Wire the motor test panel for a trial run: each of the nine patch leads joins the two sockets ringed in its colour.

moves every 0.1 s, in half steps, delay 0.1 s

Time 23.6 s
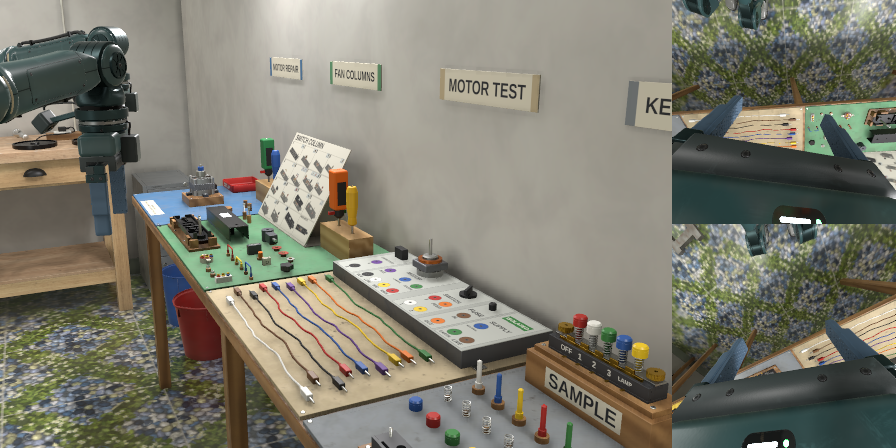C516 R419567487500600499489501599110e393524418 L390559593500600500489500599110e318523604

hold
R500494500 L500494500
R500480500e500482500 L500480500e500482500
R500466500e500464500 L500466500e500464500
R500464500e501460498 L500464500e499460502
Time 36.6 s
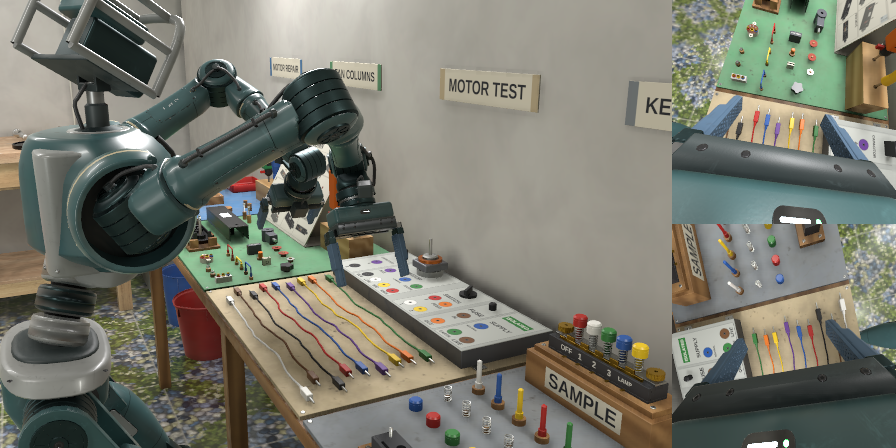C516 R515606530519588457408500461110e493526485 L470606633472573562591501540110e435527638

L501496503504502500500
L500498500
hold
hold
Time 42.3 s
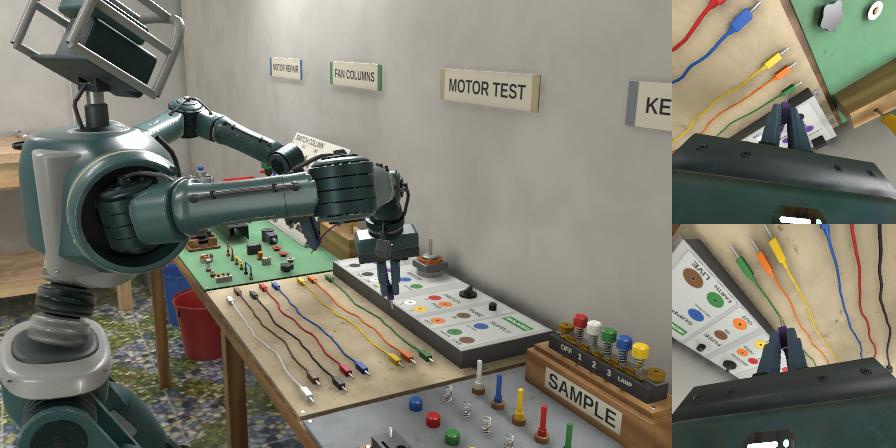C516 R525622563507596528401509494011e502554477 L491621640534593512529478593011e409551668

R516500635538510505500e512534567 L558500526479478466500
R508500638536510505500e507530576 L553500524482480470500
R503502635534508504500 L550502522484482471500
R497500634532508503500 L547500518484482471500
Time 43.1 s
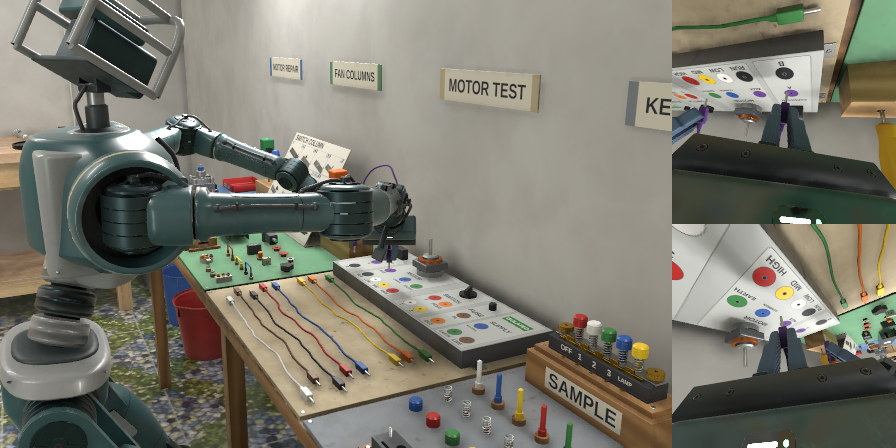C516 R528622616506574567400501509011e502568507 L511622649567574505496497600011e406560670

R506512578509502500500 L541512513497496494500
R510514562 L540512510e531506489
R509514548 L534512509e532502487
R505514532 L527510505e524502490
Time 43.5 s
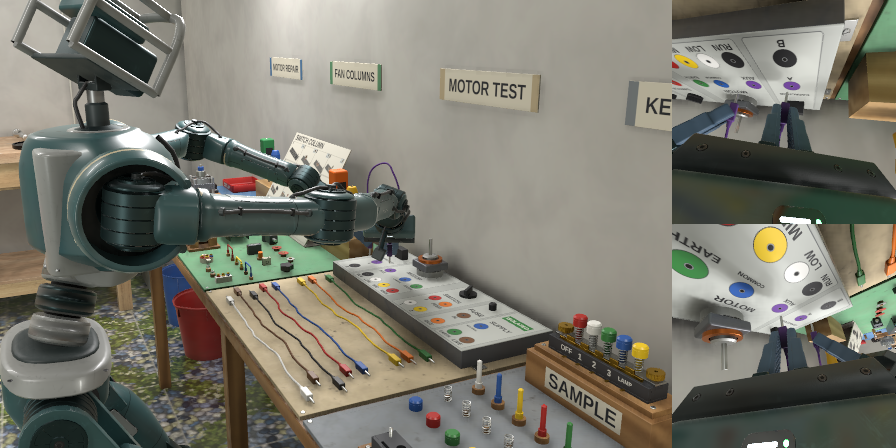C516 R530624632507570571401500511011e496575524 L520624651570571504493500600011e412563668

R504510518 L519510503e515502492
R502504508
R500502504 L503502499
R499502502 L502500501
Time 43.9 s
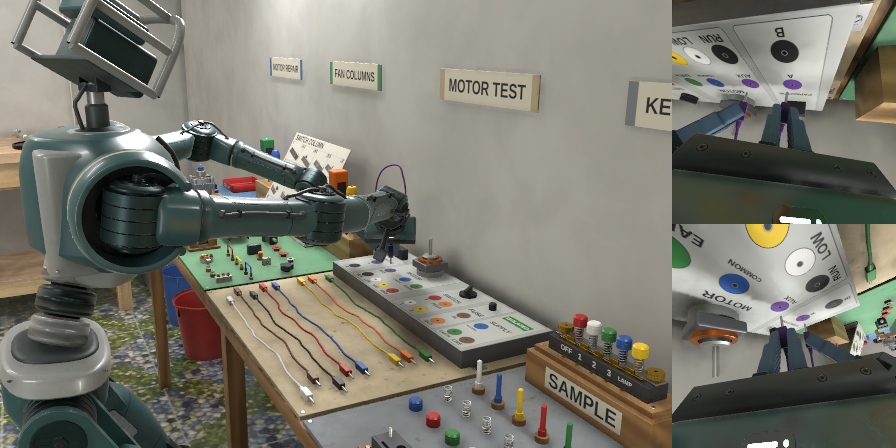C516 R531626636508570571401500511011e491577532 L524626652570571505493500600011e416564666

hold
hold
hold
hold
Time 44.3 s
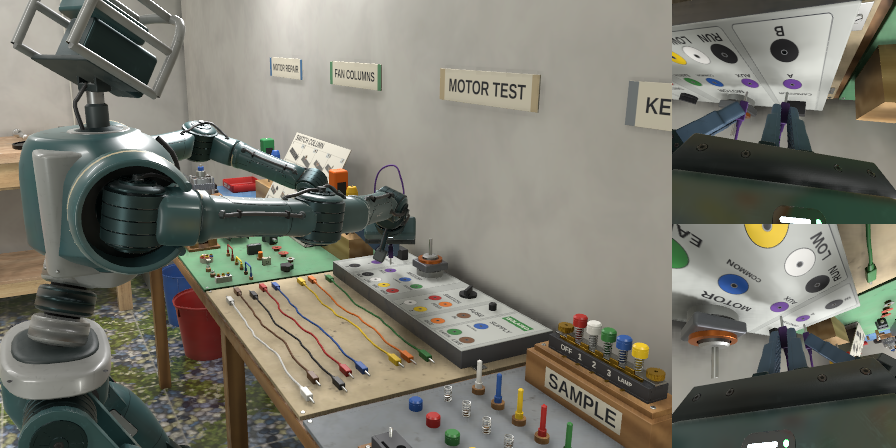C516 R531626636507570571401500510011e491577532 L524626652570571505493500600011e416564666

hold
hold
R499506502 L499506506
R499514502 L499514511
R499518502 L498518508
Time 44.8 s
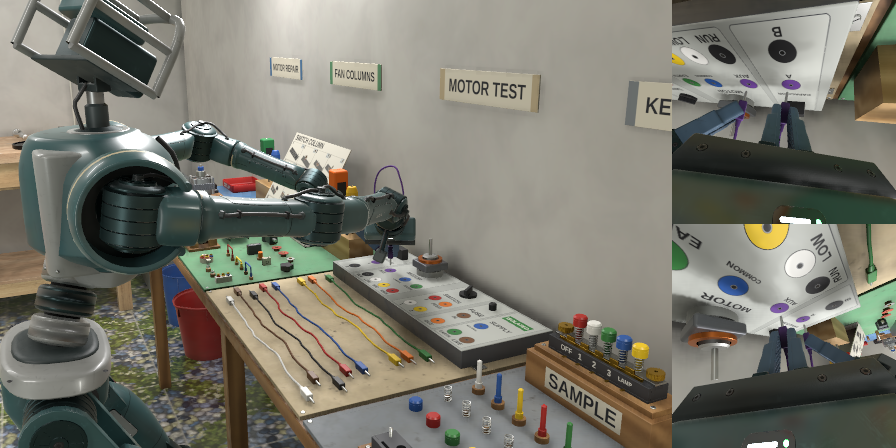C516 R530627636507570571401500510011e491577532 L524627653570571505493500600011e416564666

R502516501 L499516502
R500514500 L501510498
R500512500 L501510498
R500510500 L500510500
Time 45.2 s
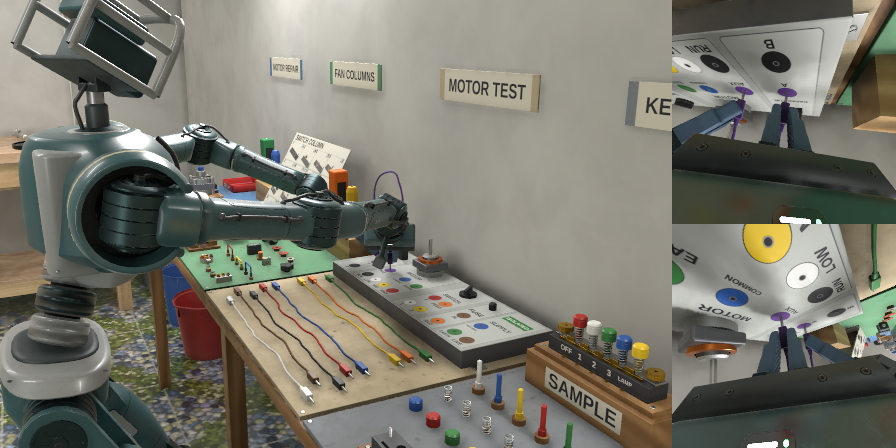C516 R531631636507570571401500511011e490580533 L524630653570571505493500600011e416566666

R500508500 L500510500
R500506500
R500506500
hold
hold
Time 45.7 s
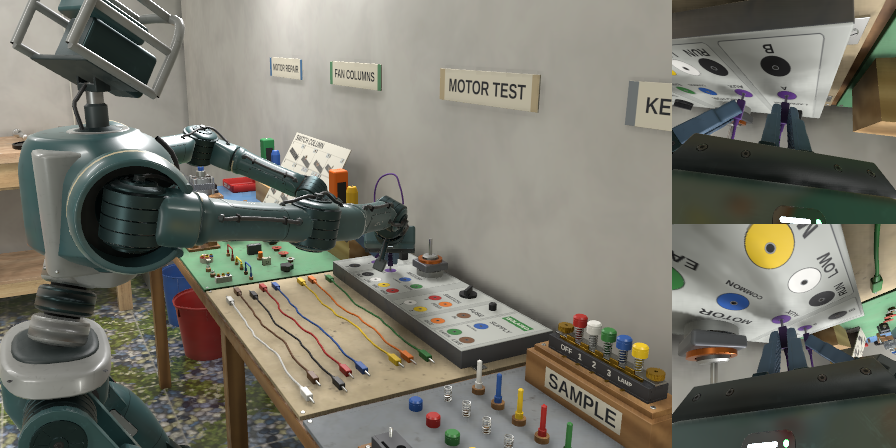C516 R531632636508570571401500510011e489580533 L524631653571571505493500600011e416567666

R500516500 L500514500
R500526500 L500526500
R500530500 L500532500
R500530500 L500532500
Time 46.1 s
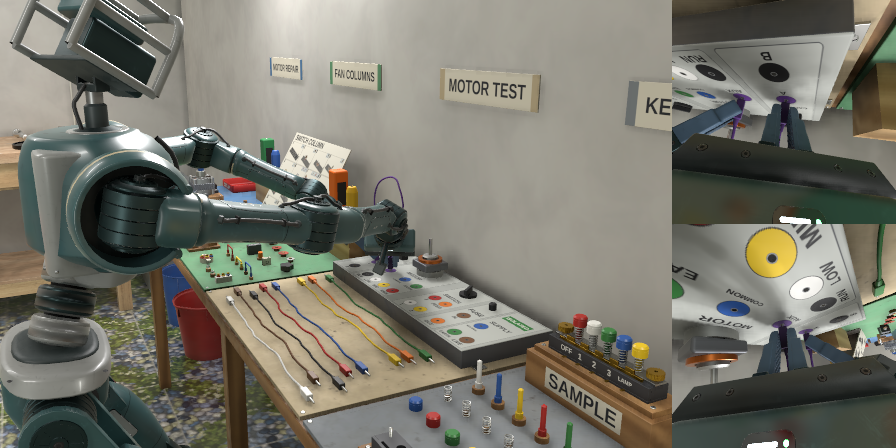C516 R531633636508570571401500511011e489582534 L524632653571570505493500600011e417568665

R500538500 L500538500
R500536500 L501538498
R500536500
R500534500
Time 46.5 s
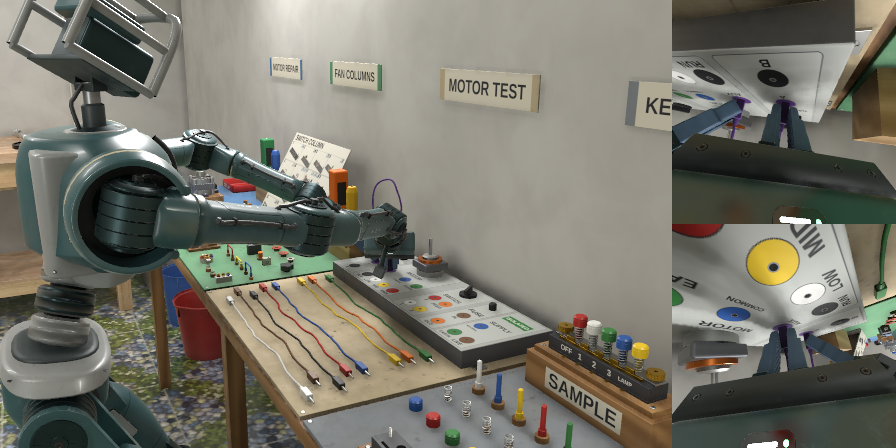C516 R531634636508569572401501511011e487583535 L524634653572569505493500600011e417569665

R500524500 L500524500
R500512500 L500512500
R500504500 L500504500
R500498500 L500498500
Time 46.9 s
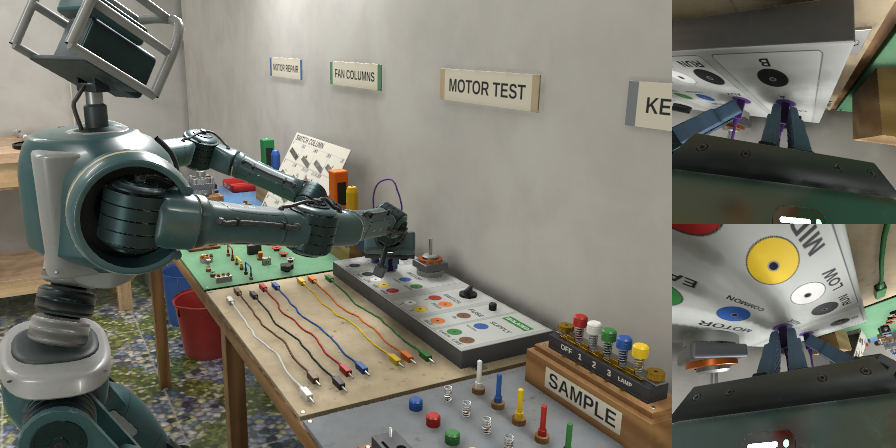C516 R531634636508570571401500510011e488583534 L524634653571570505493500600011e417569665

R500496500 L500496500
hold
hold
hold
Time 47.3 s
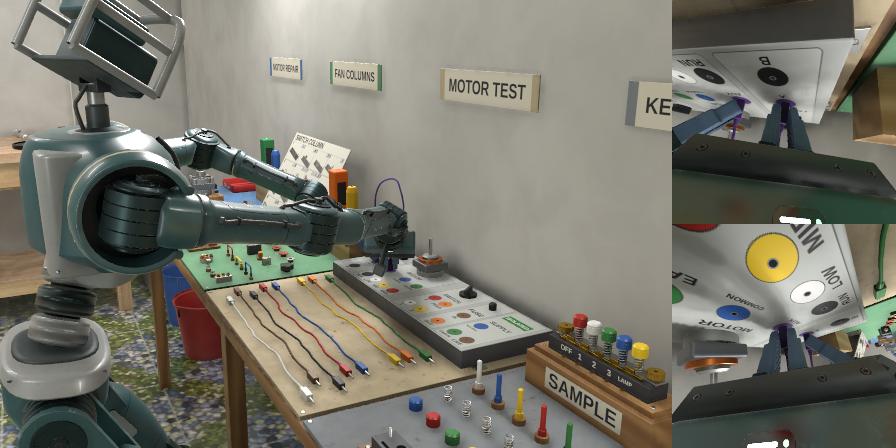C516 R531634636508570571401500511011e488582534 L524634653570571504493500600011e417568665

R500498500500500500511 L500498500500500500511
hold
L500500500
R499502497 L496502498e497492501
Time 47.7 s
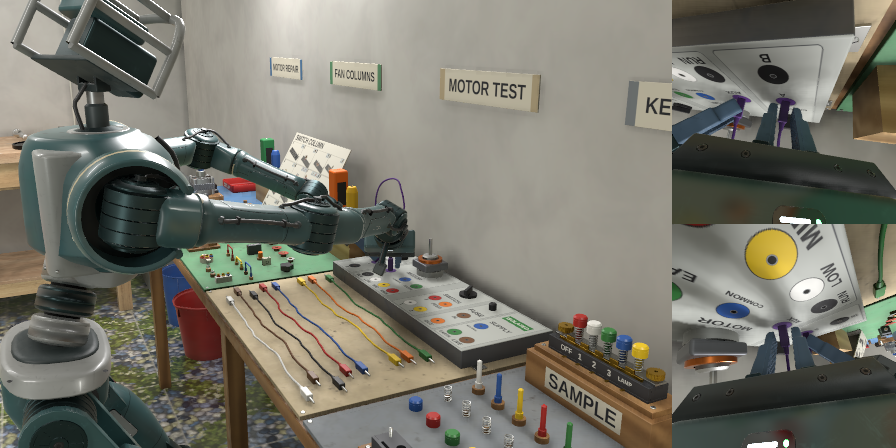C516 R531634636508570571401500510022e488582534 L524633653570571504493500600022e417568665

R494488486 L482488495
R485472469e546472443 L464472492
R472464447494498499500e554452424 L444466486504504505500
R462468426485496499500e548440419 L431468481508508511500
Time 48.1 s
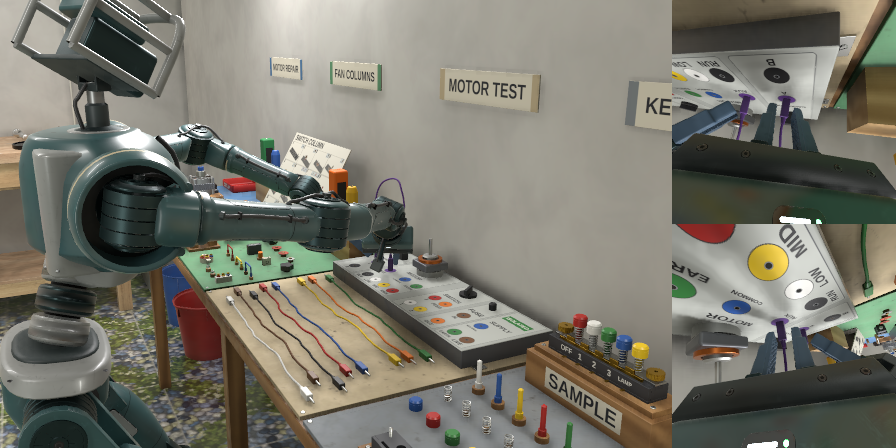C516 R528630631508571570401501510022e493579527 L518629652570571505494500600022e413566667

R460480404472492497500e537434427 L426480477514516525500
R462492389460488495500 L427494475522524539500
R465498377454488494500 L425500474525526543500
R467500369454488494500e510438439 L425502471524526540500
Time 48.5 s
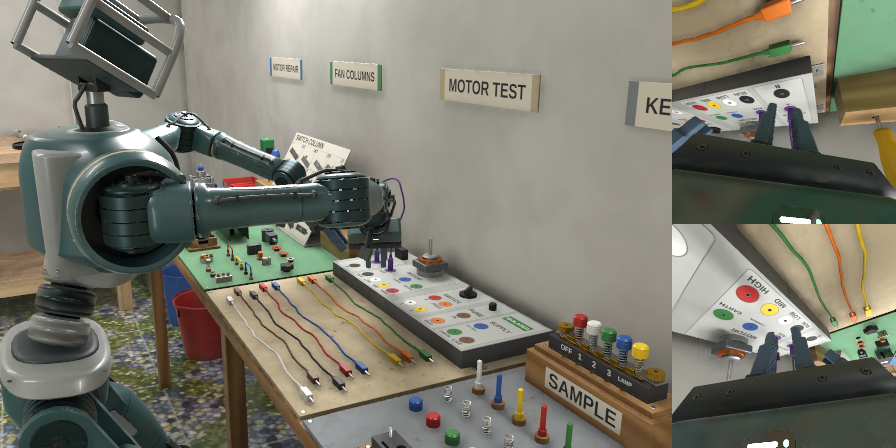C516 R519626610507585552400505503022e501565510 L502625647554584506509487599022e406559670

R469500366458488494500 L426502472522524539500
R472500365460488495500 L428502473522524539500
R478502362458490494500e499458443 L432502475522524539500e517470489
R485500363456490493500e493458449 L435502477522524539500e525468486
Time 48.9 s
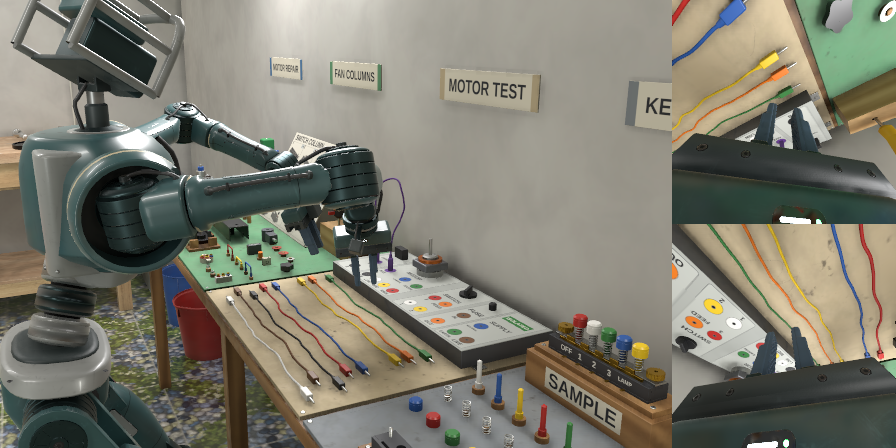C516 R512626576509597521401511492022e502551493 L484626640527595515535476590022e408551668

R493500363455488494500e493466453 L442502481522524539500
R504500364454488494500e492472460 L449502484524526540500
R508502370452486493500e493478471 L457502486525528543500
R507502379450486492500e493480487 L461504488526528545500
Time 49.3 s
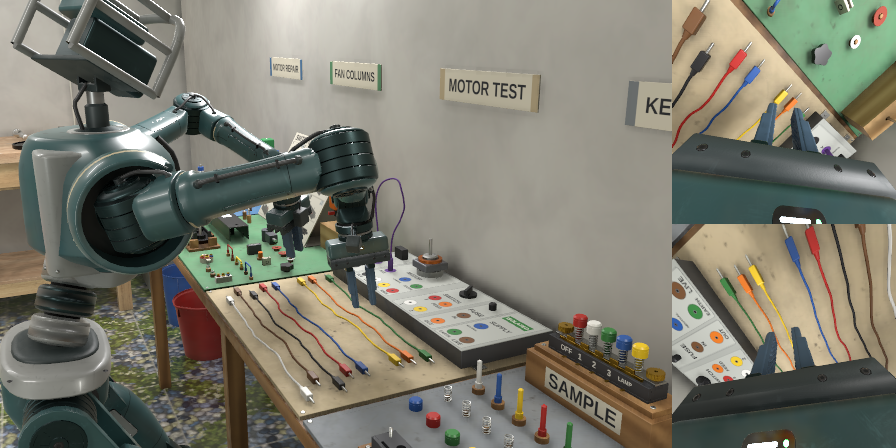C516 R511626550513599492402511481022e501545485 L473626637506596527557475578022e413547665

R504504398450488492500e495482509 L464506487525526543500
R500508419452488493500 L467510489524526540500
R494510447455488494500 L475512491523524537500
R489512469460490495500e509524543 L480512491520522535500
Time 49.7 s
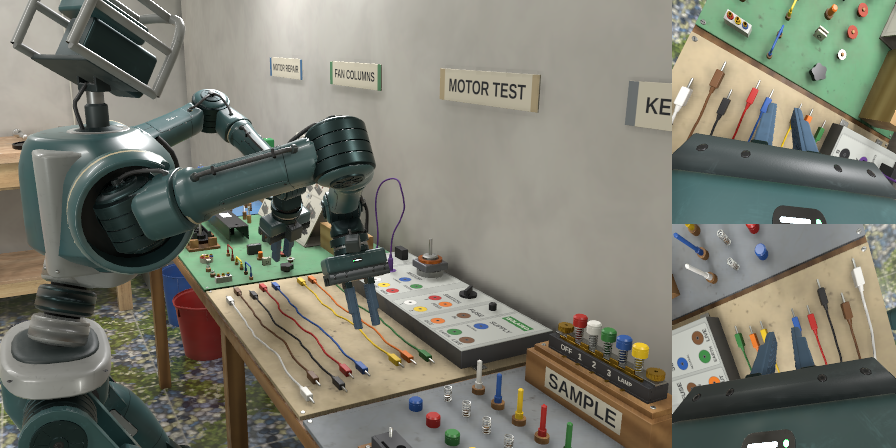C516 R511628529520589460405507469022e500542485 L466627634484587546578483560022e426545657

R490510485465492493500e509530548 L486512493518520530500
R492510494471492496500 L491512495515516526500
R495512497477494497500 L495512497512514520500
R496514500481496497500 L496514498509510516500
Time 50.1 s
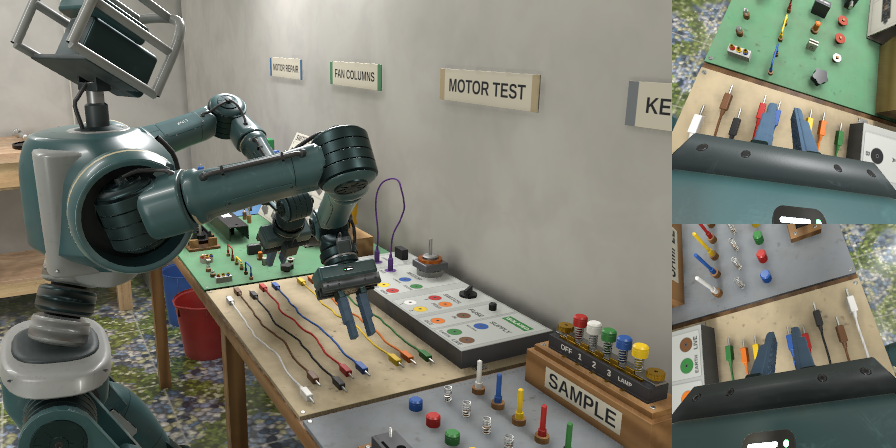C516 R509630526526576441408502461022e501546495 L463630633473575560588495546022e437547648

R497514501488498498500 L500514500506506510500
R500516500494498499500 L500516500502504505500
hold
R500504500 L500504500
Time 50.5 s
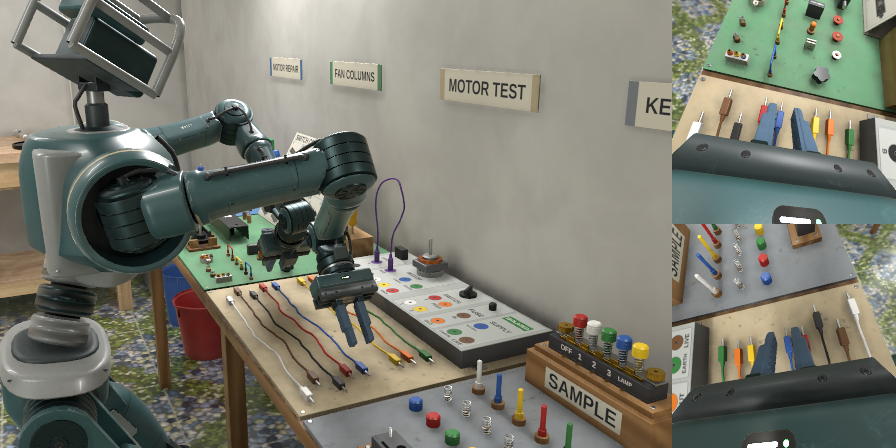C516 R509634526529571435409500459022e502550502 L463633633470571564591500542022e441550644

hold
L500500500
R500502500 L500502500
R502516501 L502514501502500501500
R503530504 L504530502
R503536504 L502536501
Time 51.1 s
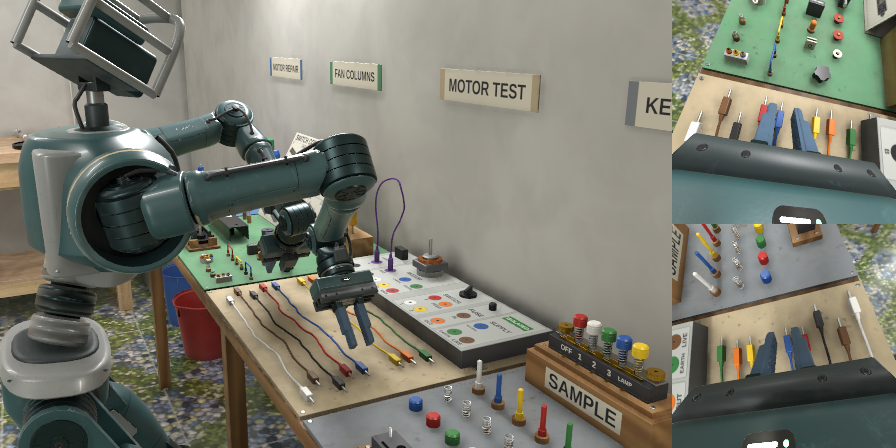C516 R509635526529571435409500459022e502551502 L463634633470571564591500542022e441551644

R502534501 L500532500
R500530500 L500526500
R502524501 L501522498
R500518500 L500518500
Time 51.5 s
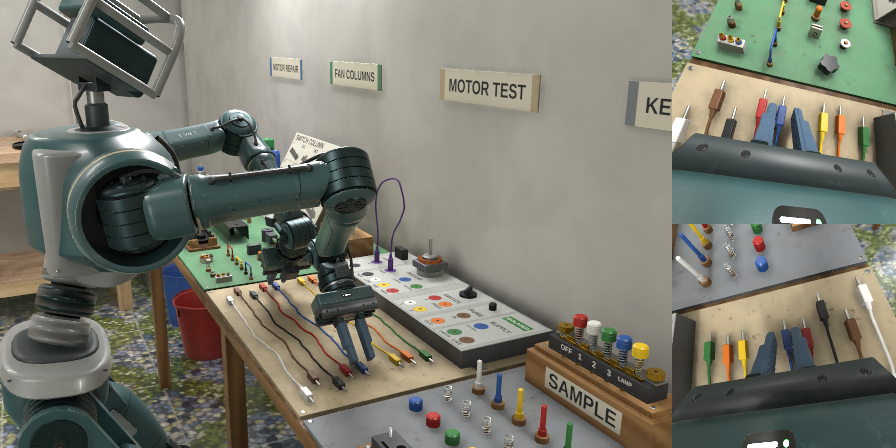C516 R510643527529571435409500459022e502557504 L463642633470570565591500542022e443557643

R500512500 L500512500
R500506500 L500506500
hold
hold
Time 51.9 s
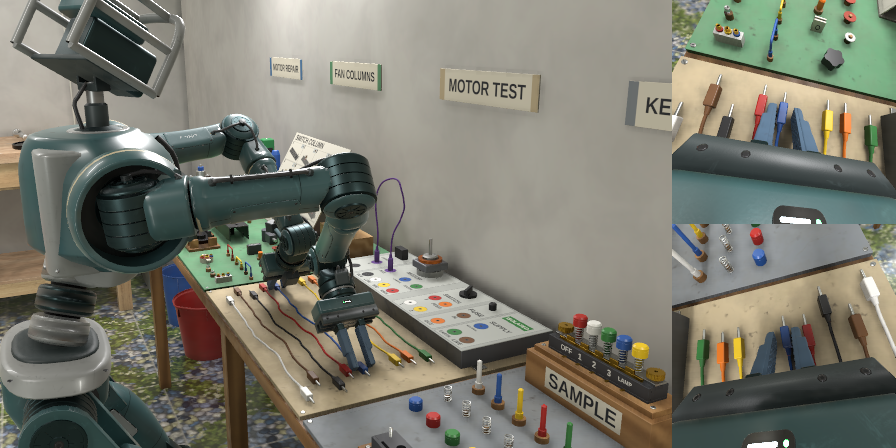C516 R510645527529571435409500459022e502558505 L463644633470570565591500542022e444558642

R500504500500500500478 L500502500500500500478
hold
hold
hold
hold
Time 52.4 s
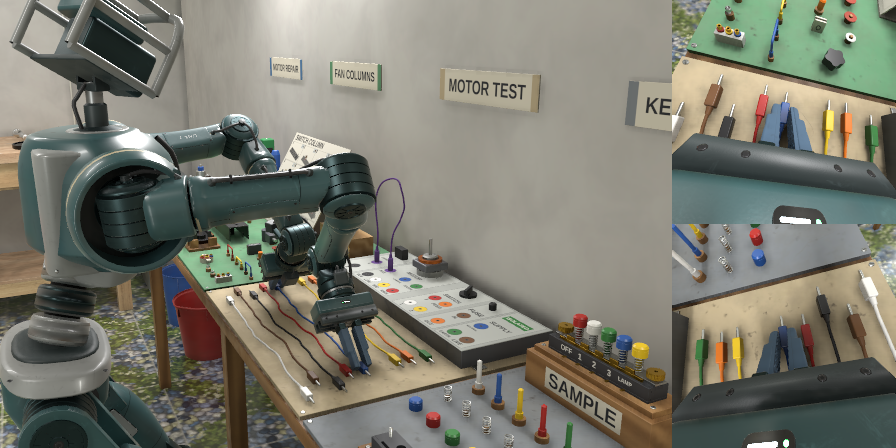C516 R509645527529570435409500459011e502558505 L463644633470570565591500542011e444558642

hold
R503492499 L503492499498500499500
R503470499504502500500e498470490 L504468497497498496500
R502448501513508498500 L505446496494494490500e480456517
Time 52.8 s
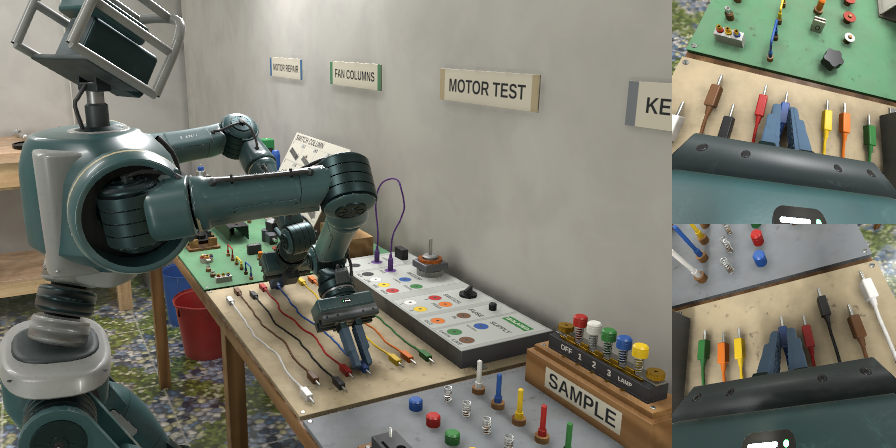C516 R510644527529571435409500459011e502558505 L463643633470571564591500542011e443558643

R504436502525516495500 L507438495486488479500e463448530
R512440504538522493500 L514442494477482470500e448452543
R519448508543526491500 L524448493473478465500
R522456509545526492500 L532456487474476464500
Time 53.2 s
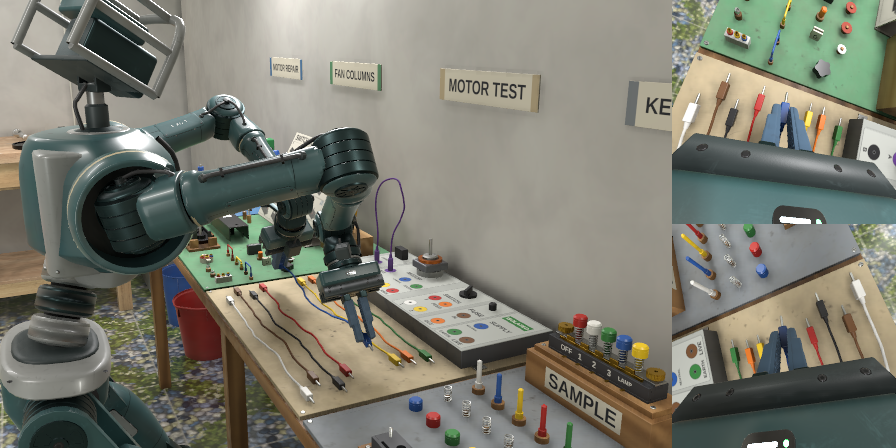C516 R512629528524585452404514476011e501545489 L467628631480585548583488555011e432546652

R527466512548526491500 L541466483474476464500
R534476513548528491500 L548476478473478461500
R535484514546528490500 L553484474473478461500
R539490516546528490500 L557492469473478461500
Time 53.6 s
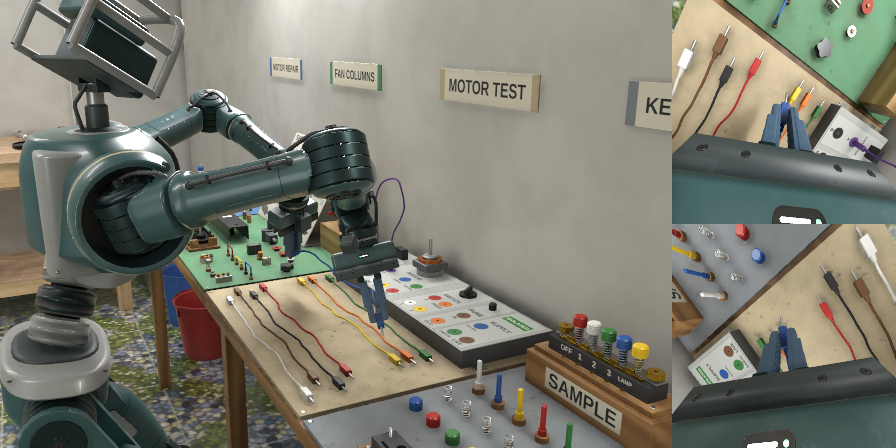C516 R518624530523595477403523501011e499544475 L475623627497595530569480569011e426545657

R543496518548526491500 L564498464471478462500e490512510
R550500522548526491500 L575500465471478462500
R561502526546526490500 L586500466473478461500
R570500530546528490500e493524474 L595500474473478461500
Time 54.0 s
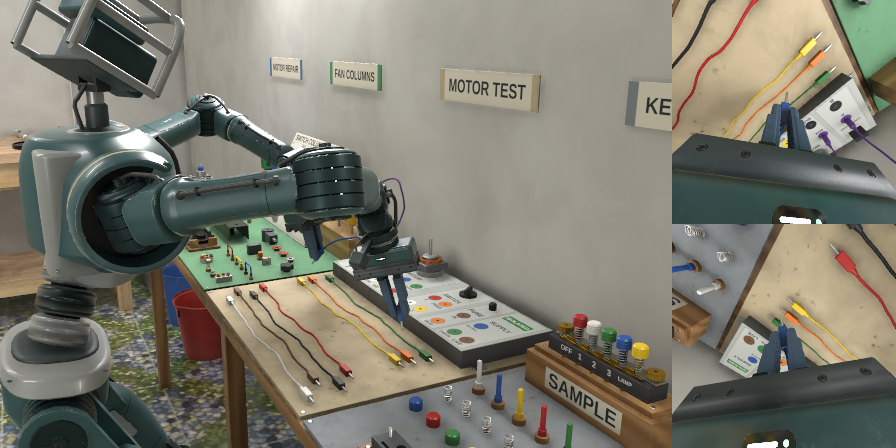C516 R528623535528596506408525530011e496548462 L491622620522597511549479585011e423547659

R575500533548528491500e496522482 L601502481473478461500
R577500534548526491500 L598502491473478461500
R575500533546526490500 L588500501473478461500
R566502528543524491500 L577500509474480464500e500532504
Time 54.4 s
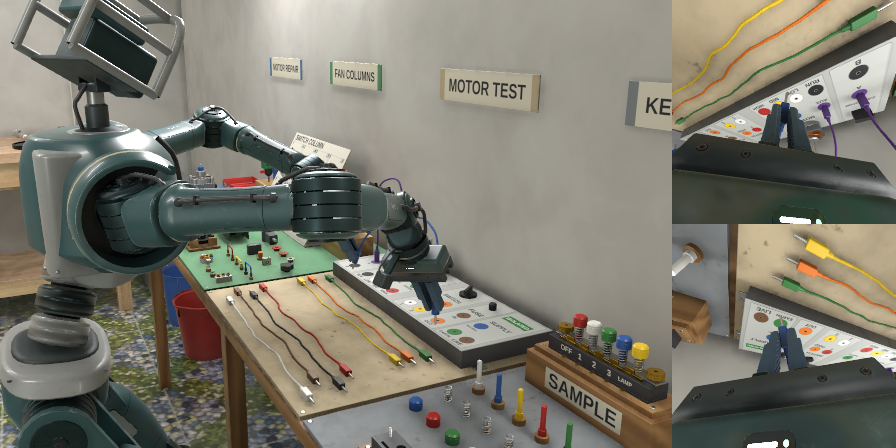C516 R545623542538587532418515555011e495554458 L512622616548587498528486595011e427554659

R555502525539522491500 L563502513477482467500
R550504524532520492500 L556506514483486473500
R552510530523514494500 L558512515488490480500
R549514531515508497500 L556514514490492488500
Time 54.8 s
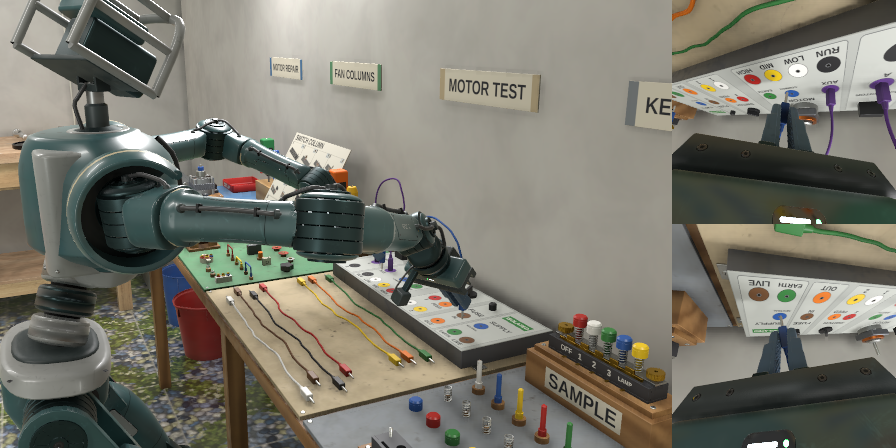C516 R557624547549573547429503571011e496561458 L526623619567574493513497599011e427562659

R542516527 L549514510
R530514520e513502536 L537514506501500498500
R519510515 L524510501e520500483
R511506508 L513506500
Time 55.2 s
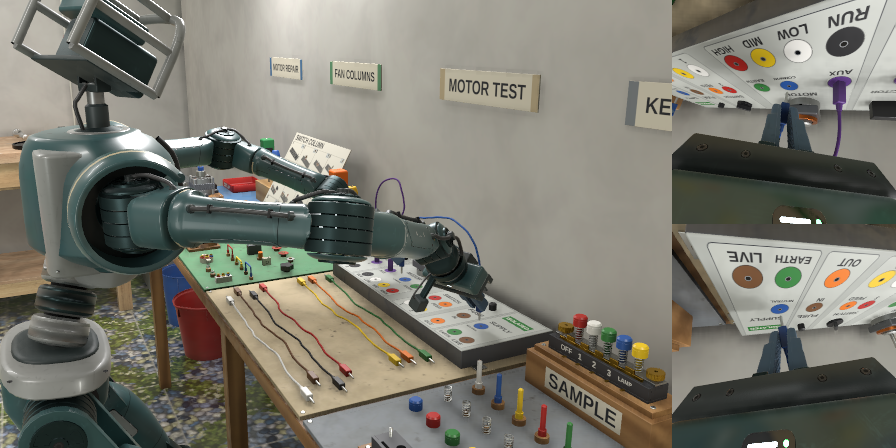C516 R566627553551571549431500572011e499564465 L536626621570571493511500599011e432567655

R504504505 L506502501
L502504501
hold
hold
hold
